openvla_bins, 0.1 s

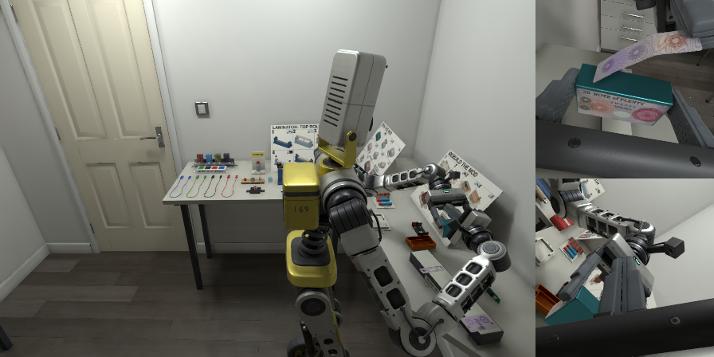R 561 93 966, -3 -49 87, 30 -84 -46, 0. L 608 143 1010, 2 78 -62, -99 10 10, 90. Base. Camera 868, -4 -89 -45

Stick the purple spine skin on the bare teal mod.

130 129 128 128 120 143 0 128 128 128 128 128 128 115 128 128 128
